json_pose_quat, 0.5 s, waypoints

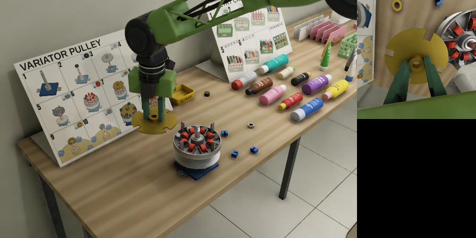R 1026 56 934, 0 0 -100, -92 -39 0, 29. Base. Camera 486 640 1495, 50 -64 -58, -79 -62 0
{"arm": {"position": [1.026, 0.056, 0.934], "rotation": [0.001, -0.835, 0.551, -0.001], "gripper": 0.029}, "base": [0.000, 0.000, 0.000]}

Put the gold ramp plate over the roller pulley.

{"arm": {"position": [0.932, 0.019, 0.964], "rotation": [0.000, -0.849, 0.528, 0.000], "gripper": 0.019}}
